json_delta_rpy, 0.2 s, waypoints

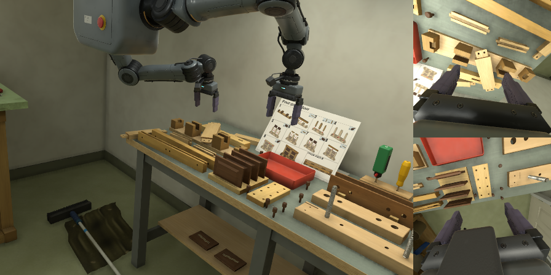R 366 -499 1120, 0 0 -100, 0 -100 0, 94. L 471 -27 1020, 21 5 -98, -19 98 1, 90. Base. Camera -699 -1135 1452, 69 64 -34, 70 -70 12

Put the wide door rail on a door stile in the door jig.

{"right": {"position": {"x": -0.3, "y": -0.2, "z": -0.1}, "rotation": {"roll": -0.1, "pitch": 0.0, "yaw": 0.0}}, "left": {"position": {"x": 32.4, "y": 24.4, "z": -21.4}, "rotation": {"roll": 1.2, "pitch": -7.3, "yaw": 5.9}}, "base": {"forward": -0.1, "left": 0.0, "turn_left": 0.0}}
